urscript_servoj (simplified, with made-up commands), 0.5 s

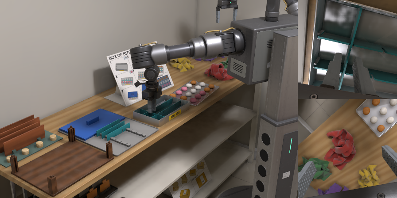R joints 133 6 -125 77 -74 48 154, 570 -129 411, 0 0 -100, 0 100 0, 110. L joints 70 82 -93 121 -72 -14 -27, 325 495 53, 0 0 -100, 44 -90 0, 20. Torso joints 758. Camera -1438 1388 991, 82 -41 -41, -45 -89 -1
right: servoj([2.3281, 0.1036, -2.1752, 1.3369, -1.2872, 0.8432, 2.6891])
right: rq_move(0)
left: servoj([1.2279, 1.4263, -1.6148, 2.1043, -1.2593, -0.2362, -0.4764])
left: rq_move(209)
set_torso([0.758])

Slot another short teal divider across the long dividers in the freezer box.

right: servoj([2.3281, 0.1047, -2.1749, 1.3378, -1.2870, 0.8427, 2.6893])
left: servoj([1.2444, 1.5456, -1.5718, 2.0695, -1.2820, -0.1664, -0.2847])
